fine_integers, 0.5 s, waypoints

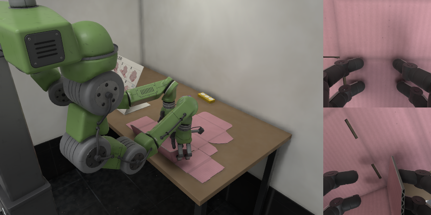R 470 -162 820, 2 12 -99, -55 -83 -11, 44, tips 18 -30 130, 18 30 130, -18 30 131, -18 -30 131. L 587 9 796, 1 -2 -100, -11 -99 2, 39, tips 18 29 146, 18 -26 144, -18 -25 144, -18 37 145. Base. Camera -217 -720 1541, 63 61 -49, 70 -72 0
47044,-16152,82024,-28949,8621,218,4450,1843,-3034,13017,1842,3015,13034,-1842,3011,13060,-1842,-2980,13061,58717,932,79590,31147,-1792,129,3897,1826,2861,14603,1842,-2635,14443,-1842,-2512,14414,-1842,3745,14544,0,0,0

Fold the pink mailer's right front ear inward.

47140,-14535,82343,-29578,3760,-43,4289,1843,-3028,13018,1842,2867,12988,-1842,2904,13113,-1842,-2964,13031,58295,1373,77790,31391,-1852,2,4838,1832,3164,14652,1842,-3154,14593,-1842,-3145,14671,-1842,3289,14677,-9,0,-3
